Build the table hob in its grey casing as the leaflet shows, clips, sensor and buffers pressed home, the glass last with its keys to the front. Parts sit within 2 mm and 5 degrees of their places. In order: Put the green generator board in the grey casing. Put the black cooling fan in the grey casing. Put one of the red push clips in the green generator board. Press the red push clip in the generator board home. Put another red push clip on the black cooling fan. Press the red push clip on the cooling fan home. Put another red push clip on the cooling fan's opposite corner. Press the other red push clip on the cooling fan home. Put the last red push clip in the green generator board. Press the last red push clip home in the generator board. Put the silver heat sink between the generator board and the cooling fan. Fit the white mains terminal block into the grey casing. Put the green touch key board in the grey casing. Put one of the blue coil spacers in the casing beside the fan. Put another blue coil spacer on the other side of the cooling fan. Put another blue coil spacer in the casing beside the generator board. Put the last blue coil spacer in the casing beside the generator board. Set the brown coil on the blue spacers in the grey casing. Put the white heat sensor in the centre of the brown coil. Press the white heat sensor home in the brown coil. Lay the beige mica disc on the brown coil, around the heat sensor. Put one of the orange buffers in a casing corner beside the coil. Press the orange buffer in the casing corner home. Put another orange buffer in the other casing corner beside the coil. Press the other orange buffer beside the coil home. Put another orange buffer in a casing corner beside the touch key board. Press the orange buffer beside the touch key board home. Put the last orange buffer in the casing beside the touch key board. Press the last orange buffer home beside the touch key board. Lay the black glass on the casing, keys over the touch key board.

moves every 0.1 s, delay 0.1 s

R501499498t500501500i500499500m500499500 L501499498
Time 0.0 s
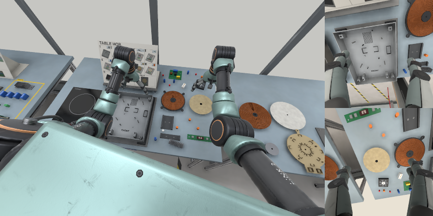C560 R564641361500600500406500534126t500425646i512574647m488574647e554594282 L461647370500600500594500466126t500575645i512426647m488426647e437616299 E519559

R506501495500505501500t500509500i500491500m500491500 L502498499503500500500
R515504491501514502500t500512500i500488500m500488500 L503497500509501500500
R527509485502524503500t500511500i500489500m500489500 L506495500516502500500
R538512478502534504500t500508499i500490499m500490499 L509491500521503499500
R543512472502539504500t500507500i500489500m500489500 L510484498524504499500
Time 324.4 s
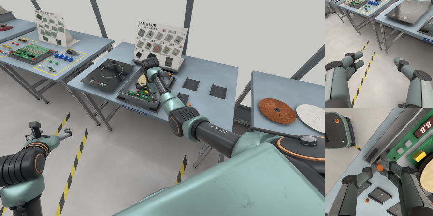C553 R488647382500600500463499593005t500488645i512511646m488509646e523601311 L391618308459559569591524534069t500543646i512457647m488457646e426629203 E478552

R501498499500500500500
R501499500
R502502501
R503504501
R502504500
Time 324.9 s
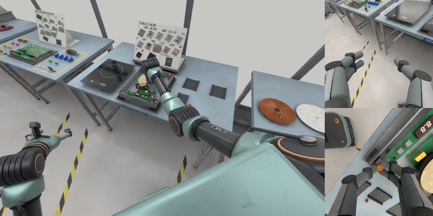C553 R488648382500600500463500593005t500488645i512511646m488509646e523600311 L391618308459559569591524534069t500543646i512457647m488457646e426629203 E478552

R501505499
R501505499
R501505499
R501504499
R501503499
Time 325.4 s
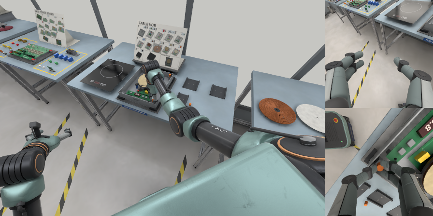C553 R488651382500600500463500593005t500488645i512511646m488509646e524601311 L391618308459559569591524534069t500543646i512457647m488457646e426629203 E478552

R501501499
hold
hold
Rt500507497i500494498m500494498
Rt500502499i500498499m500498499
Rt500499500i500501500m500501500
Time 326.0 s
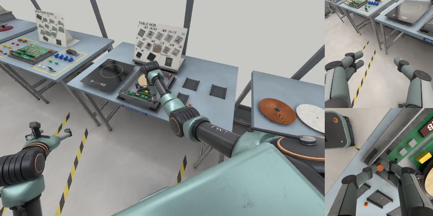C553 R488651382500600500463500593005t500488645i512512646m488509646e524601311 L391618308459559569591524534069t500543646i512457647m488457646e426629203 E478552

Rt500498500i500502500m500502500
Rt500497500i500503500m500503500
Rt500497500
Rt500497500
Rt500496501
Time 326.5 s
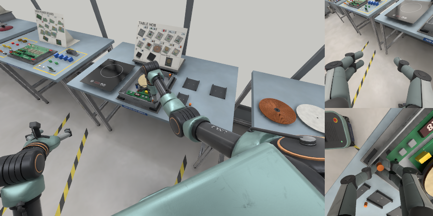C553 R488652382500600500463499593010t500487644i512515647m488513647e524601311 L391618308459559569591524534069t500543646i512457647m488457646e427629203 E478552

hold
R502495498t500496501
R502491498t500495502
R501490498
R500491500t500497501i500499500
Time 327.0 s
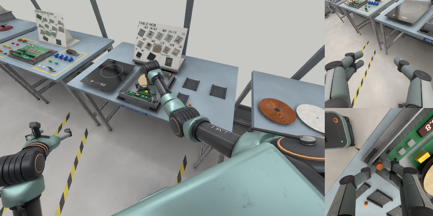C553 R489649382500600500463499593013t500484645i512515646m488513647e524601311 L391618308459559569591524534069t500543646i512457647m488457646e426629203 E478552

R499494504t500501500m500502500
R497497508i500500499
R496498510t500501500i500501500m500502500
R497498509
R499498505m500501500
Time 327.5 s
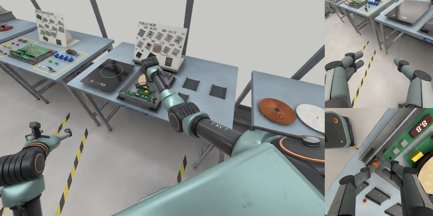C553 R487648386500600500463500593014t500483646i512515646m488515647e522595315 L391618308459559569591524534069t500543646i512457647m488457646e426629203 E478552

hold
hold
hold
R501502499
R501505499
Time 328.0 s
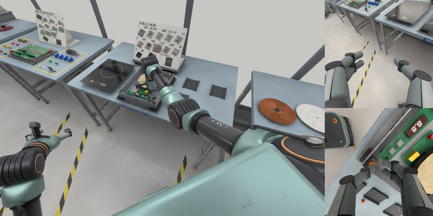C553 R487648387500600500463500593015t500483646i512516646m488516647e522594315 L391618308459559569591524534069t500543646i512457647m488457646e426629203 E478552

R501506499
R501505499
R501506498
R501509499
R501511499
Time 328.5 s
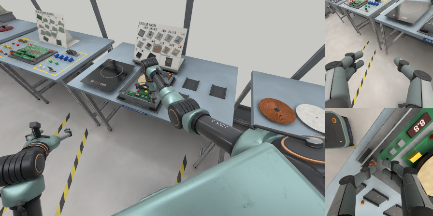C552 R486650388500600501463499593013t500485644i512516646m488516647e522594316 L391618309459559569591524534069t500543646i512457647m488457646e426629204 E478552

R501513499t500497501
hold
R501512499t500497502
R501506500t500496503
R501501499
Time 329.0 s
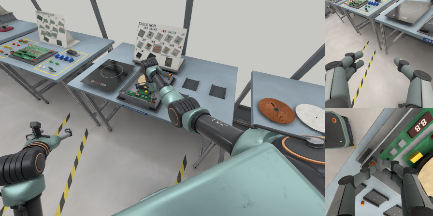C552 R486650388500600500463500593014t500484644i512516646m488516647e522593317 L391618309459559569591524534069t500543646i512457647m488457646e426629205 E478552

R501496499
R501492498t500497502
R501492498
Rt500501499
R501498498t500502499
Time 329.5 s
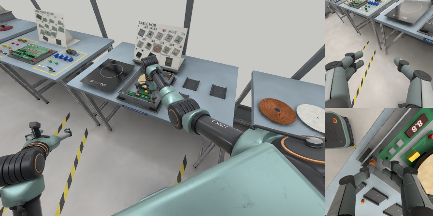C553 R487648387500600500463500593017t500481647i512516646m488516647e522594315 L391618308459559569591524534069t500543646i512457647m488457646e426629203 E478552

hold
R502498499500501500500t500497499i500504500m500504500
R507494499500503500500t500496500i500505500m500505500
R515490499500505500500
R528493499500509500500t500498500
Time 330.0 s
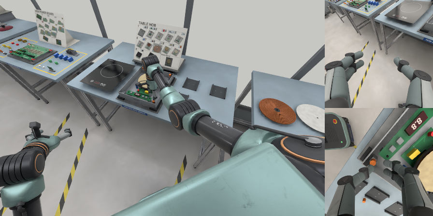C553 R490645387500600501467499594023t500479646i512519646m488520647e524596315 L391618308459559569591524534069t500543646i512457647m488457646e427629203 E478552

R540500498500513500500
R547504498500516500500
R549504498499517500500
R548504499499517500500
R548504498500517500500
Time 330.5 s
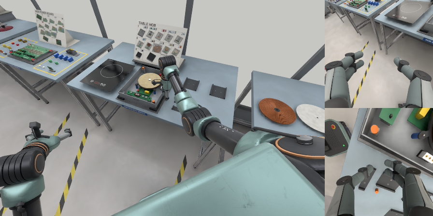C553 R513647386500600500495500600025t500478645i512520646m488521647e539606313 L391618308459559569591524534069t500543646i512457647m488457646e426629203 E478552

R548504498500517500500
R548504498500517500500
R547504498500517500500
R547505498499517499500
R544506498499515500500
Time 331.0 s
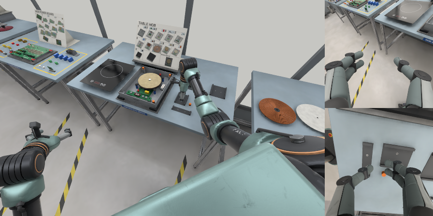C553 R539650386500600500527500596025t500478645i512520646m488521647e559610311 L391618309459559569591524534069t500543646i512457647m488457646e426629203 E478552

R537508499500513500500
R524511499500508500500
R511514498500504500500
R503509499
R500503499
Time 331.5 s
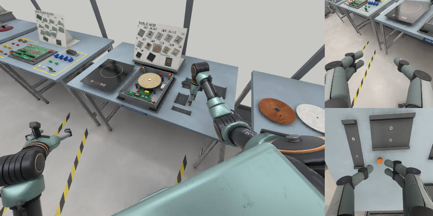C553 R550656385500600500540501592025t500478645i512520646m488521647e568610309 L391618309458559569591524534069t500543646i512457647m488457646e426629204 E478552

hold
hold
R500507499
R500515500
R500518500
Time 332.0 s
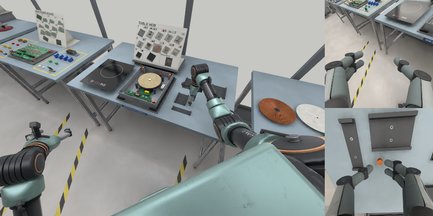C553 R550659386500600500540500592025t500478645i512520646m488521647e567611309 L391618309458559569591524534069t500543646i512457647m488457646e426629204 E478552

R500516500
R500509499
R500502499
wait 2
Rt500505500i500496500m500495500
hold
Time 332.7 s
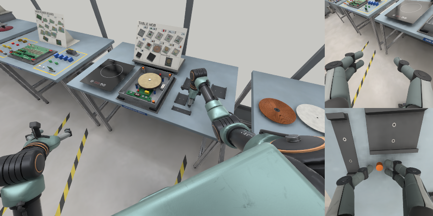C553 R550664386500600500540500592025t500478645i512520646m488520647e566611308 L391618309459559569591524534069t500543646i512457647m488457646e426629204 E478552

Rt500505500i500496500m500495500
Rt500505500i500495500m500494500
Rt500505500m500495500
Rt500505500i500496500m500495500
Rt500505500i500495500m500494500
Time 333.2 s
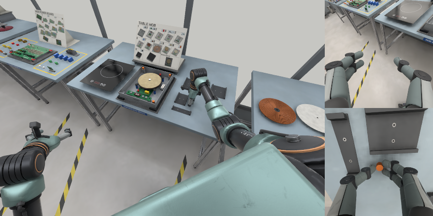C553 R550664386500600500540500592010t500486645i512514646m488513647e566611308 L391618309459559569591524534069t500543646i512457647m488457646e426629204 E478552

Rt500500499i500498500m500494500
Rt500502499m500498499
Rt500507497i500496498m500496498
Rt500511496i500494497m500495497
Rt500509497i500495498m500496498
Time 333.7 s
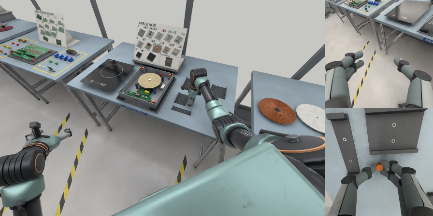C553 R550664386500600500540500592006t500488645i512513647m488510647e566611308 L391618309459559569591524534069t500543646i512457647m488457646e426629204 E478552

R500493499i500494498m500495498
R500481499
R500469499i500492497
R500461499t500507497
R500462499
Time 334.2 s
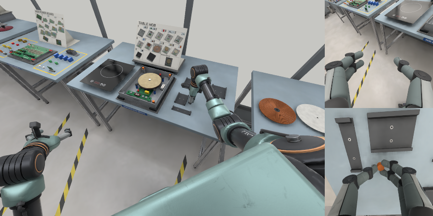C553 R550655386500600500540500592004t500490645i512513647m488509646e568610310 L391618309458559569591524534069t500543646i512457647m488457646e426629203 E478552

R500469499t500508497
R500480499i500491497m500495498
R500490499
hold
Rt500506497i500492497m500498499
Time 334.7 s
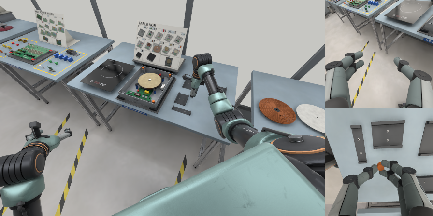C553 R550643386500600500540500592003t500490645i512513647m488507646e568608312 L391618309459559569591524534069t500543646i512457647m488457646e426629203 E478552

hold
B502502502
B507510506
B514520513
B521531520
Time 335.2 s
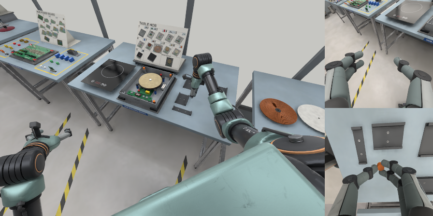C553 R549644386499600500540501592003t500490645i512513647m488507645e564608313 L390617309458559569591524534069t500543646i512457647m488457646e422629204 E478552

B526540527
B530546531
B534551533
Rt500507497i500491496m500499500 B536553535
Rt500508497i500490496 B535553535
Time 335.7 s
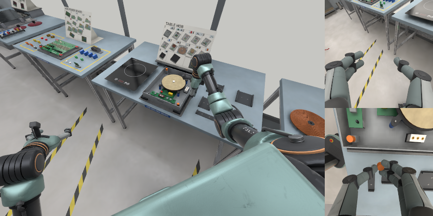C553 R549643386500600500540500592003t500490645i512513647m488507645e563608314 L391618309458559569591524534069t500543646i512457647m488457646e423629203 E478552

B532550534
Rm500498499 B530547531
B526539526
Ri500490496 B521531521
Rt500509496 B513520514
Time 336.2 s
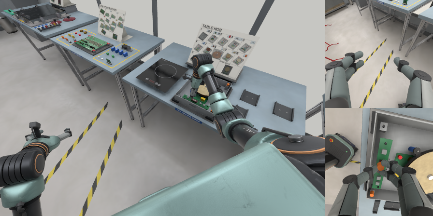C553 R550643386500600500540500592003t500490645i512513646m488507646e568608312 L392618308459559569591523534069t500543646i512457647m488457646e426629203 E478552

R505500499 B506509507
Ri500489495
Rm500497499
hold
Ri500489496
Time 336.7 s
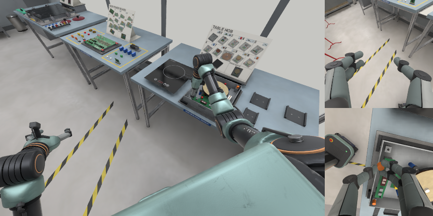C553 R550643386500600500540500592003t500490645i512513646m488507646e568608312 L391618308458559569591524534069t500543646i512457647m488457646e425629203 E478552

hold
hold
hold
hold
hold
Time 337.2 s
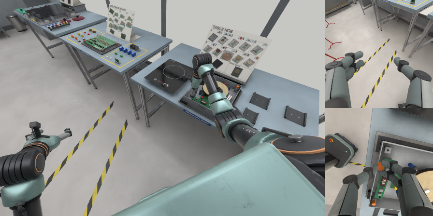C553 R550643386500600500540500592003t500490645i512513646m488507646e569608312 L391618309459559569591524534069t500543646i512457647m488457646e426629203 E478552

R498499503500513500500
R495499507500526500500
R494498508500531500500
R494498508500531500500i500488495m500498500
R495499508501531500500
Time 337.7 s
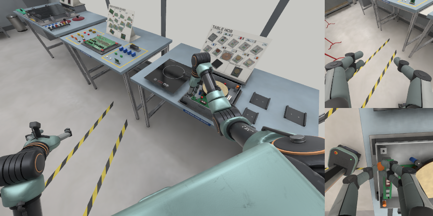C553 R548643389500600500570501571003t500490645i512513646m488507646e565605315 L391618309459559569591524534069t500543646i512457647m488457646e426629203 E478552

R495499508501531500500
R495500508500532500500
R495501507500530500500
R496506505500524499500
R497509503501515499500
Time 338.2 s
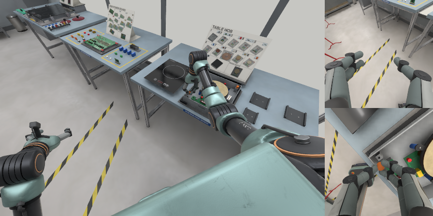C553 R545644394500600500598500522003t500490645i512513646m488507646e561603318 L391618308458559569591524534069t500543646i512457647m488457646e426629203 E478552

R499506501501507500500
R500502499
hold
R500499499500500500500
hold
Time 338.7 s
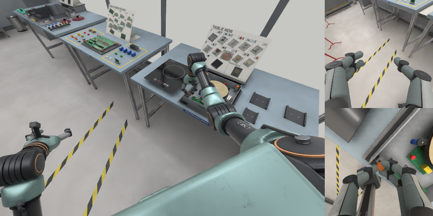C553 R545647395500600500599500513003t500490645i512513646m488507646e560603318 L391618308458559569591524534069t500543646i512457647m488457646e426629203 E478552

hold
hold
hold
R500502499
R500505499
R499506499
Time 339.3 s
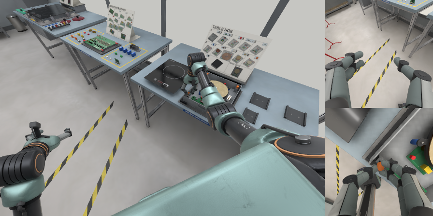C553 R545648395500600500599500512003t500490645i512513646m488507646e560603318 L391618308459559569591524534069t500543646i512457647m488457646e426629203 E478552

R500506499
R500506499
R500505498
R500502498
R500501498
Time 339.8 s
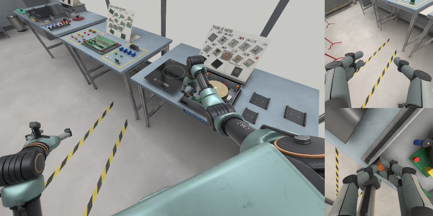C553 R544651395500600500599500512003t500490645i512513646m488507646e559604317 L391618308459559569591524534069t500543646i512457647m488457646e426629203 E478552

hold
hold
Rt500507497i500492496m500498499
Rt500502499i500497499m500499500
Rt500499500i500501500m500501500
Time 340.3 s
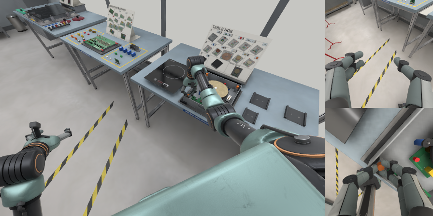C553 R544651395500600500599500512003t500490645i512514646m488508646e559604317 L391618308459559569591524534069t500543646i512457647m488457646e426629203 E478552

Rt500497500i500501500m500502500
Rt500496500i500502500m500504500
Rt500495500i500502499m500504500
Rt500495501i500502499m500504500
Rt500494501m500503500
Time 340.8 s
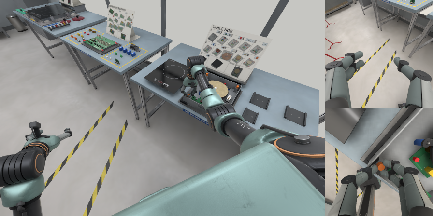C553 R545652395500600500599500512009t500489643i512518646m488512646e559604317 L391618308458559569591524534069t500543646i512457647m488457646e426629203 E478552

Rt500494502m500502500
R499495499t500493502
R499491499i500498500m500499500
R498488499t500494502i500497500m500499500
R500490498
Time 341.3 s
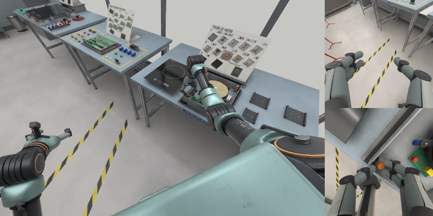C553 R544649395500600500599500512015t500483645i512517646m488513646e560603317 L391618308458559569591524534069t500543646i512457647m488457646e426629203 E478552

R505493500t500499500m500503500
R510497501t500502499
R512498502
R512499501t500501500
R507498500
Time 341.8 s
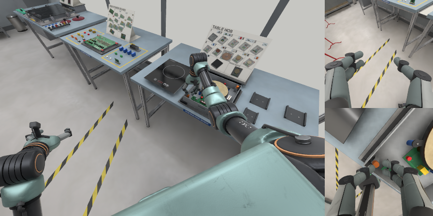C553 R549647396500600500599500512015t500483645i512515646m488515646e562602318 L391618308459559569591524534069t500543646i512457647m488457646e426629203 E478552

R502499499
hold
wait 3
R500502499
R500504499
R500505498
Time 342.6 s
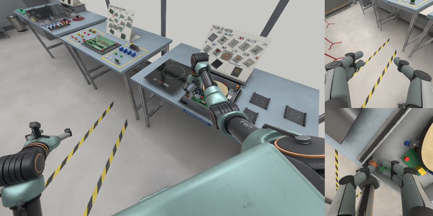C553 R549648396500600500599500512016t500483645i512515646m488516646e563602318 L391618308458559569591524534069t500543646i512457647m488457646e426629203 E478552

R500505498
R500506498
R500509498
R501511498t500499501
R501513498
